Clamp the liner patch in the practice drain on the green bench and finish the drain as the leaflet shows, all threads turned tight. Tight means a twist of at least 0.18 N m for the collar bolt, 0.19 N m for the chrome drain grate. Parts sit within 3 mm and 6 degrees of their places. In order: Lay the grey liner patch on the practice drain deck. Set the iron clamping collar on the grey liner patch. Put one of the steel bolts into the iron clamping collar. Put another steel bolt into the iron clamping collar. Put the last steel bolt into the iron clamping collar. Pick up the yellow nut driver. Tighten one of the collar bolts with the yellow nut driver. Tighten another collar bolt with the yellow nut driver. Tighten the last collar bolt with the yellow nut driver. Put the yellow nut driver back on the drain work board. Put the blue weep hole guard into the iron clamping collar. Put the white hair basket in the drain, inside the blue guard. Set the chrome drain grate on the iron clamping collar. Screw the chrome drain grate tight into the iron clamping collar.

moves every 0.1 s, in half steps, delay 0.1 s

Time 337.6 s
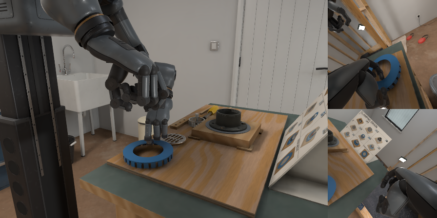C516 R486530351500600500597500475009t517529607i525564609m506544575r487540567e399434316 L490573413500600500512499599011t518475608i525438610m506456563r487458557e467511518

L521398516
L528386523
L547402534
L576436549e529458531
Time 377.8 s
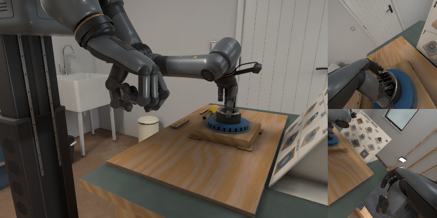C516 R486530350500600500597500475009t517529607i525564609m506544575r487540567e399434316 L553557443501600501471502404094t517509623i529398625m506398625r487459566e473512471

hold
L500500502
hold
Lt500498501i500503500m500503500
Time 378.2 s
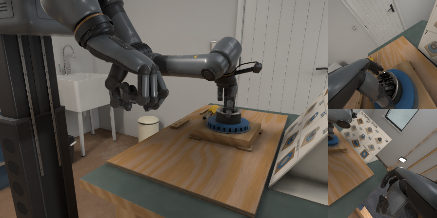C516 R486530351500600500597500475009t517529607i525564609m506544575r487540567e399434316 L553556443501600502471502404094t517509623i529398625m506398625r487459566e474511470

Lt500492501i499509500m500508500
Lt500489500i499512500m500512500
L500498502500504500500t500491500i499511500m500512500
L500500502500510500500t500498500i500501500m500501500
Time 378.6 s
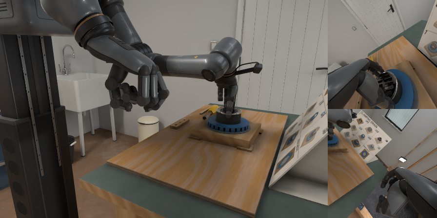C516 R486530351500600500597500475009t517529607i525564609m506544575r487540567e399434316 L553557443501600502470502405079t517503623i528407625m506406625r487459566e473512471

L498498500500520500500t500483503i500506501m500505500r500500498
L498498498500536500500t501468501i499512501m500511499r500500497
L500498500500568498500t501464500i499516501m500515499e483522577
L502500502500598498500t501465498i499518500m500517498r500500497e481522619
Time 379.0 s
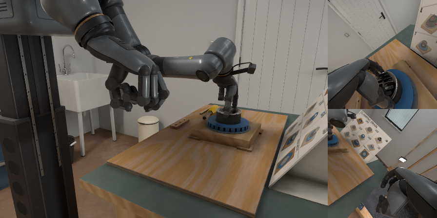C516 R486530350500600500597500475009t517529607i525564609m506544575r487540567e399434316 L553556443501600502451502413077t517500625i528406625m506406625r487459564e472513474

L500500504500612498500r500500497
L500500504500614500500t503465498e482498629
L500502504502616500500r500500497
L500502502502616498500
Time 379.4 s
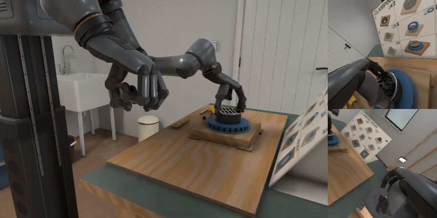C516 R486530351500600500597500475009t517529607i525564609m506544575r487540567e399434316 L553557443502600501401502486076t517500624i528407625m506407624r487459560e468515506

L500502502500616498500e520446612
L500502504500616500500r500499498
L500502502500608500500
L500502502500600500500
